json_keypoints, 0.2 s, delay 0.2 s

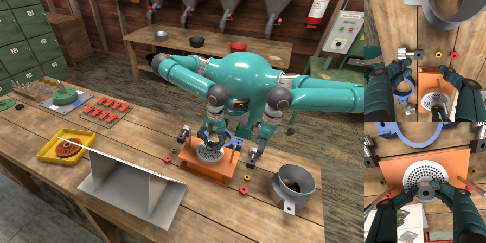R 489 -1 137, -1 -1 -100, 8 100 -1, 24, tips 0 -22 144, 12 16 145, -12 23 146. L 444 184 153, 0 0 -100, 100 0 0, 54, tips 0 36 145, 12 -35 147, -12 -35 147. Base. Camera 1025 134 726, -68 -34 -66, -44 90 -1
{"right": {"points": [490.0, -0.4, 257.4, 487.4, -23.4, 137.6, 491.0, 20.8, 137.3], "thumb": [0.0, -22.0, 144.3], "index": [11.5, 15.9, 145.0], "middle": [-11.5, 23.0, 146.5]}, "left": {"points": [444.3, 183.3, 272.6, 481.1, 183.4, 152.6, 407.4, 183.7, 152.6], "thumb": [0.0, 36.0, 145.2], "index": [11.5, -34.9, 146.7], "middle": [-11.5, -34.7, 146.8]}, "base": [0.0, 0.0, 0.000]}

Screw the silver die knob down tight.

{"right": {"points": [495.1, -0.6, 258.0, 492.9, -17.2, 138.2, 495.9, 13.5, 137.8], "thumb": [0.0, -18.9, 143.3], "index": [11.5, 15.0, 144.7], "middle": [-11.5, 20.1, 145.6]}, "left": {"points": [441.5, 180.1, 270.9, 482.1, 180.1, 150.9, 400.5, 180.4, 151.0], "thumb": [0.0, 40.0, 145.2], "index": [11.5, -38.9, 146.7], "middle": [-11.5, -38.7, 146.8]}, "base": [0.1, 0.1, 0.000]}
